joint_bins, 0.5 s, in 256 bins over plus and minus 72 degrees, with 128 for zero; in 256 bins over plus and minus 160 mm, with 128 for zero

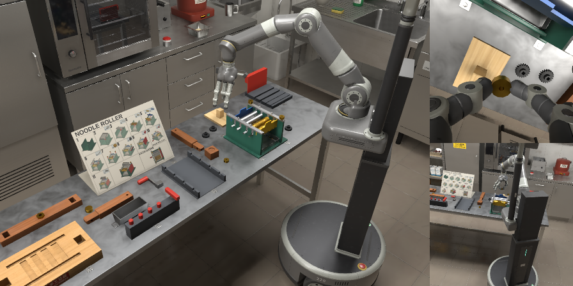R joints 0 37 2 84 -20 68 -108, 685 15 1042, 2 0 -100, -3 100 0, 19, tips 0 -22 175, 30 95 177, 0 20 177, -30 96 176. Torso joints 815. Base. Camera 1 1775 2115, 32 -74 -59, -92 -40 1

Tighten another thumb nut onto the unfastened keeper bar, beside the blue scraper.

127 120 144 140 119 126 85 7 128 128 128 128 128 128 128 128 128 128 128 128 128 128 128 128
